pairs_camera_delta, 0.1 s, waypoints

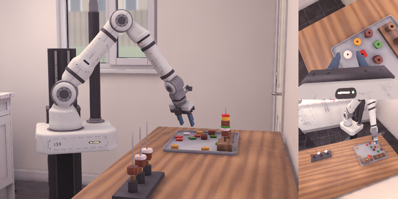R 182 113 2062, 30 81 50, 79 8 -61, 50. Base. Camera 432, 0 -99 -12

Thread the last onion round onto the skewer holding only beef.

position x=+1 y=+18 z=+7 grip=-4 | base forward=+0 left=+0 turn_left=+0.0
